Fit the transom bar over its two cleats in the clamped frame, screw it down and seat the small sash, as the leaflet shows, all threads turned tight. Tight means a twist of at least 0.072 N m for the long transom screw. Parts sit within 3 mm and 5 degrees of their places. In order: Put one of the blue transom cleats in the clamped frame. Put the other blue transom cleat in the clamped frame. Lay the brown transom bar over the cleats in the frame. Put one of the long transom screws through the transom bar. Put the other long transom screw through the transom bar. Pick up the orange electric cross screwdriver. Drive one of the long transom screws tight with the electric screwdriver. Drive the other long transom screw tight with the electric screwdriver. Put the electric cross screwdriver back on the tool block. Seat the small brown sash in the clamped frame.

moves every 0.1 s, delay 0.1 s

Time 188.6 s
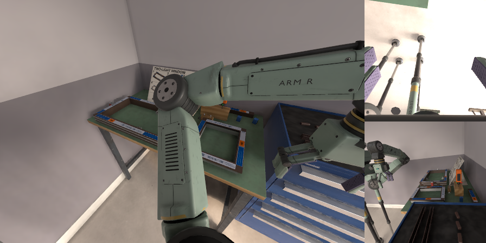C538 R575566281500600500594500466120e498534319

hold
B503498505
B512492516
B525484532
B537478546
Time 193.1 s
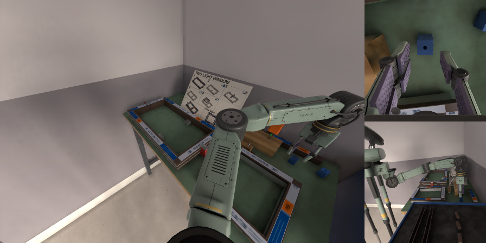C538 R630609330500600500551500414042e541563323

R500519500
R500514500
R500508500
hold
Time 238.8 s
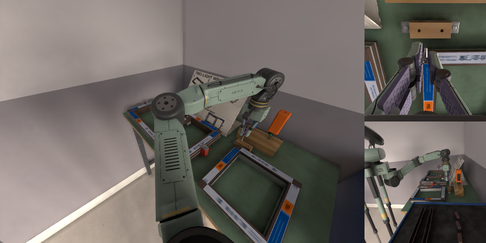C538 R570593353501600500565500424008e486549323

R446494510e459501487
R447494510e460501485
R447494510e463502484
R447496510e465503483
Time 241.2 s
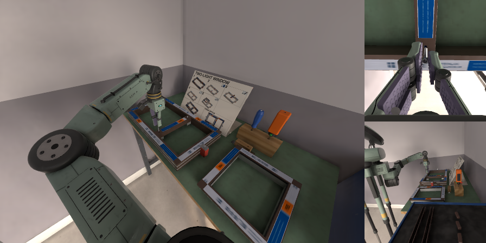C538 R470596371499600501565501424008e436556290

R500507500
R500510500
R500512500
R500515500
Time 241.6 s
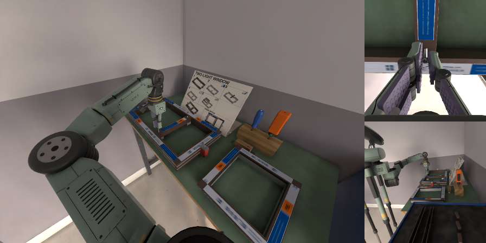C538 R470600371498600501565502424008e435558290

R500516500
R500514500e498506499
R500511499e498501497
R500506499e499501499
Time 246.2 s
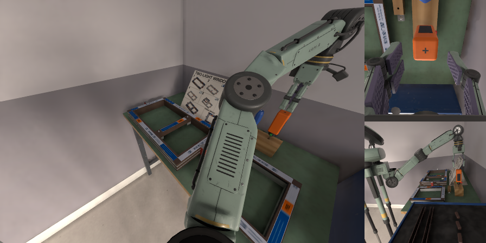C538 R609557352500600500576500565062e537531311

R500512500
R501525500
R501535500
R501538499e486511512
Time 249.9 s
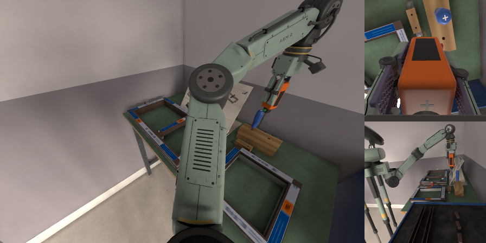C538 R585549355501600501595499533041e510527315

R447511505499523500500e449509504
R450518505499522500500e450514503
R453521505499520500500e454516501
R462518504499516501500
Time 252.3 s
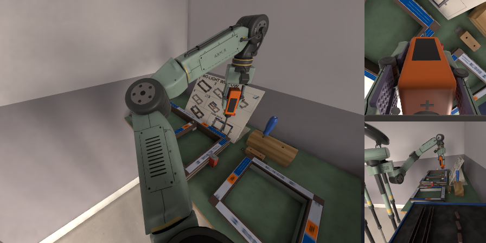C538 R552560358501600500599499484041e481536316

R476504523500513500500
R471506528500517500500
R467507532500519500500e492509501
R466507533500520500500e494506500
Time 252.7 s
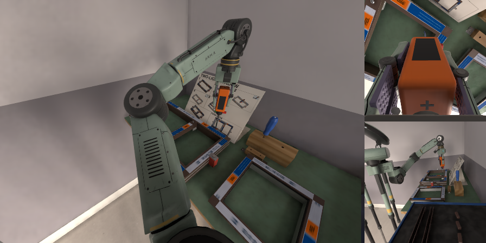C538 R541562368502600499593498462041e478541317

R465506533501520500500
R465507533501520500500
R467507532501520500500
R471506528501517501500
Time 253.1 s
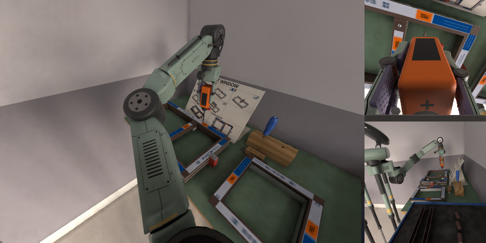C538 R526566383502600498578497437041e477544319

R478503521501513501500
R486501514501509501500
R494500507
hold
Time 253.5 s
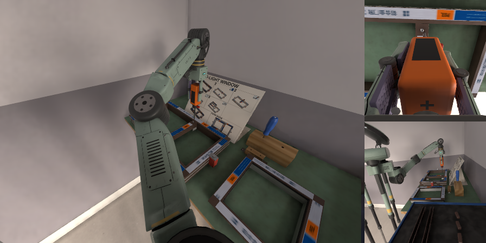C538 R518567391502600498566498425041e479545320

R500499500500500500500
hold
hold
R500501499501500500500
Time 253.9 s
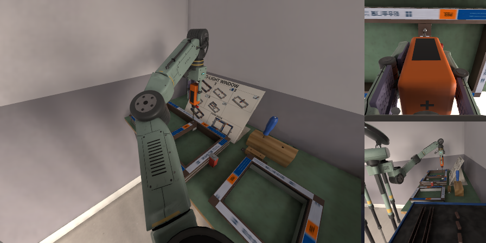C538 R518567391501600499565498424041e480545320

R500504498e492500496
R500506499501500500500
R500505499
R500505500
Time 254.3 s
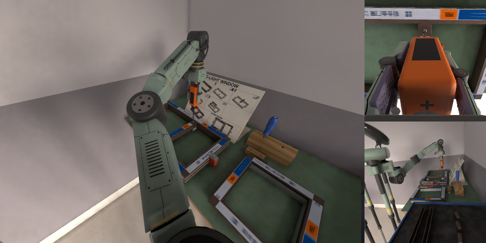C538 R518570391501600500565499424041e477546319

R500504500
R500504500
R500505500
R499505501
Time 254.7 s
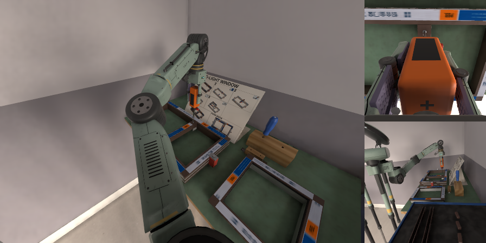C538 R518571391501600500565499424041e476547319

R499506501
hold
hold
hold
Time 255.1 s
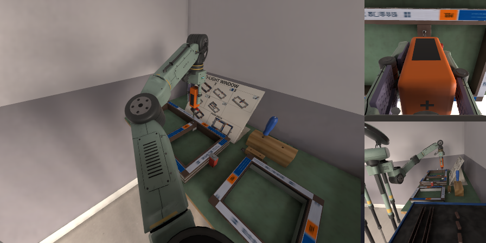C538 R518571391502600500565499424041e476547319

R500506502
hold
R500506501
hold
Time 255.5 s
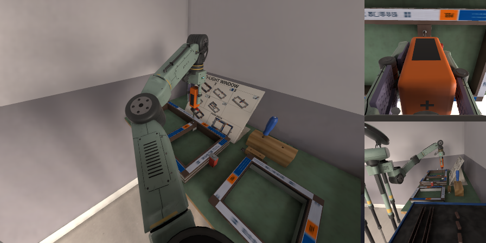C538 R518571391501600500565499424041e476547320

R499507501
hold
hold
hold
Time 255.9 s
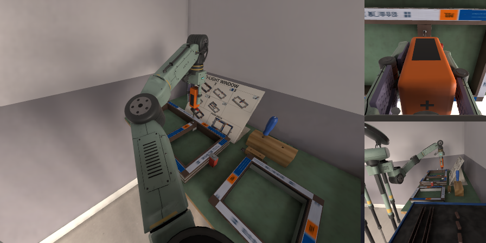C538 R518571391502600500565499424041e476547319

hold
hold
R500507502
hold
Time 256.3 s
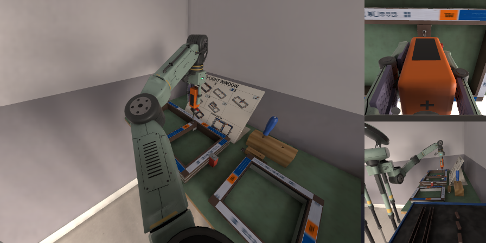C538 R518572391502600500565499424041e476547320

hold
hold
hold
hold
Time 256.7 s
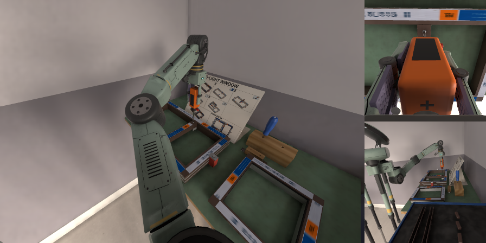C538 R518572391501600500565499424041e476548320

hold
hold
hold
hold
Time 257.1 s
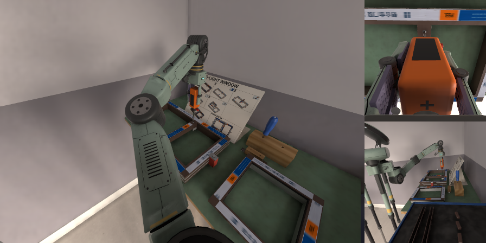C538 R518572391502600500565499424041e476548320

hold
hold
hold
hold
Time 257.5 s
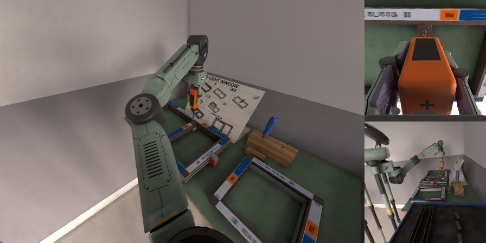C538 R518572391501600500565499424041e476548320

hold
hold
hold
hold
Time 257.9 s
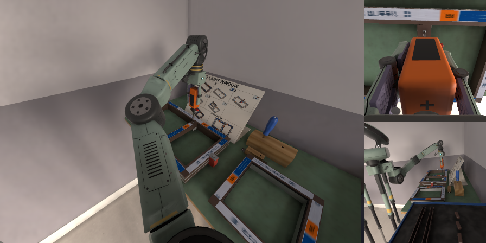C538 R518572391502600499567498426041e476548320

hold
R500493500
R498482499
R488475489
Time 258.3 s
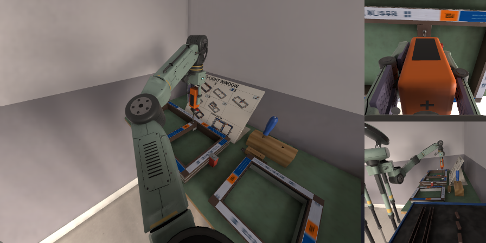C538 R518572391502600499567498426041e476547319

R475469477e476484482
R465471467e466485477
R463495468e458497474
R462507471e457496468
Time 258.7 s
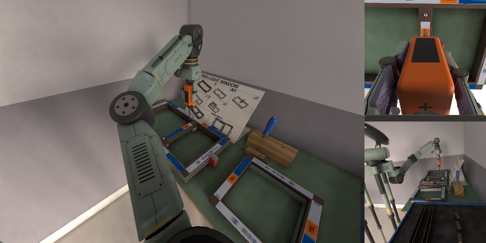C538 R507564382501600502565500424041e462544311

R461504467e459495465
R462501465e462501467
R462503467e465504467
R465503471e472496464
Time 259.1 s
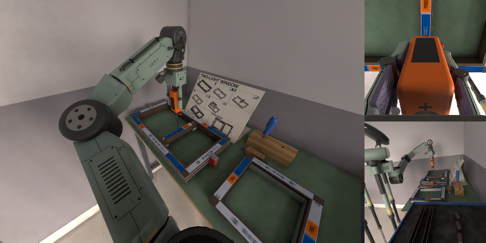C538 R490566368501600501565500424041e445543296

R468502473e477493465
R476501478e483497474
R485501487e490501485
R492500494
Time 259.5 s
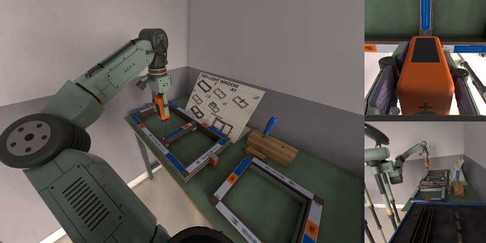C538 R478567357501600501565500424041e437542284

hold
hold
hold
R500502500499500502500
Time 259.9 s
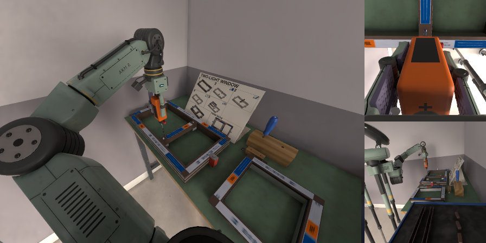C538 R477567356501600500565499424041e437542283

R501505500498500503500
R501506500499500503500
R500505500
R500505499
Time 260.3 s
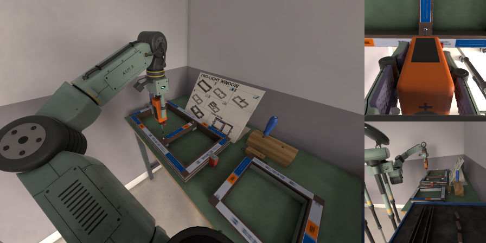C538 R477569356497600499565501424041e437542284

R500505499
R500506500499500500500
R500508500
R500509500
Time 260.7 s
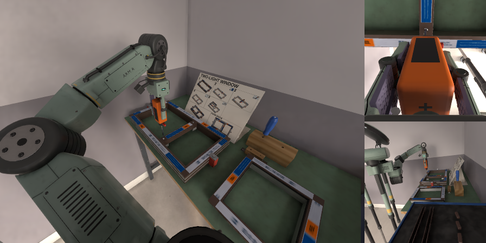C538 R477570357498600499565501424041e437543285

R499510500
hold
hold
R500510502
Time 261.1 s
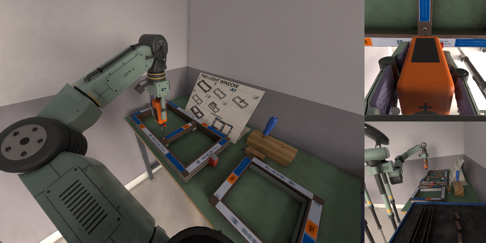C538 R477570356497600498565501424041e437542285

hold
R499510501
hold
R500510502
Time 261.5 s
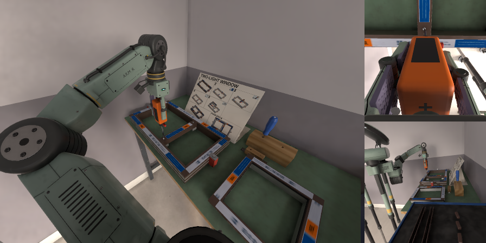C538 R477570356497600498565500424041e438542285

hold
hold
R499510502
R500510502
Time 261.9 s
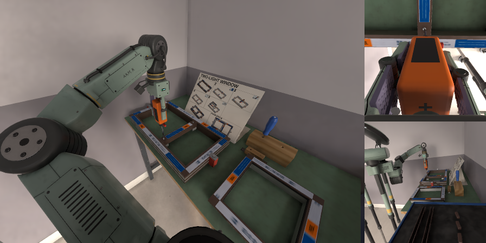C538 R477570356497600498565500424041e437543285

hold
hold
R499510502
R500510502
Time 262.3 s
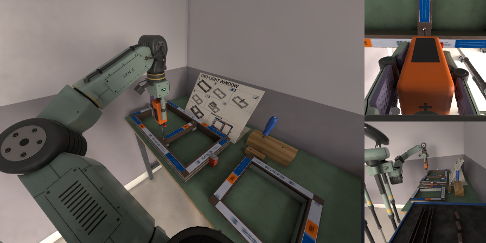C538 R477571356497600498565500424041e437543285

hold
hold
R499510502
hold
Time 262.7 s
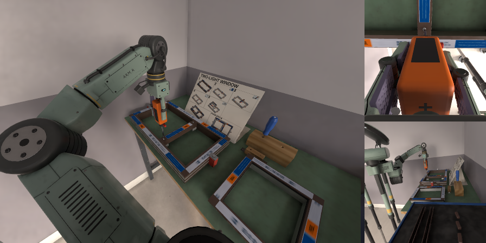C538 R477571356497600498565500424041e437543285

hold
hold
hold
hold
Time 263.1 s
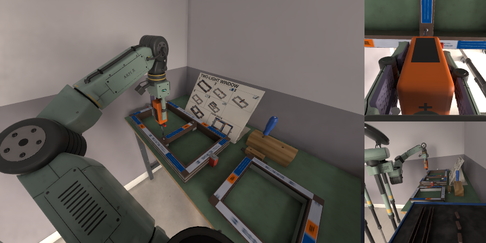C538 R478571357497600500565502424041e437543285

hold
hold
hold
hold
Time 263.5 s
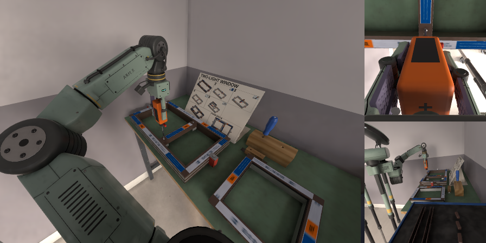C538 R478571357498600499565501424041e437543285

hold
hold
hold
hold
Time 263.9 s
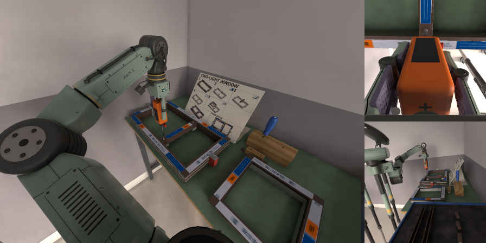C538 R478571357498600499565501424041e437543285

hold
hold
hold
hold
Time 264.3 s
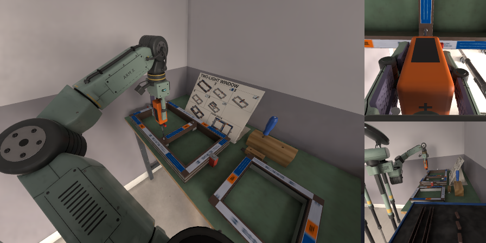C538 R478571357498600499565501424041e437543285

hold
hold
hold
hold
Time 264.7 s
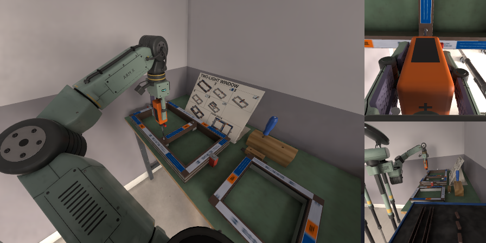C538 R478571357498600499565501424041e437543285

hold
hold
hold
hold
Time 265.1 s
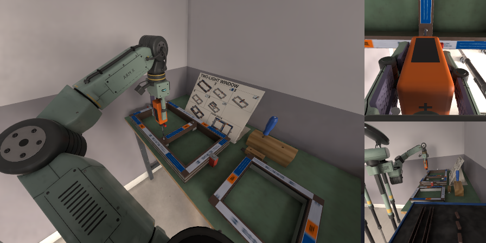C538 R478571357498600499565501424041e437543285

hold
hold
hold
hold
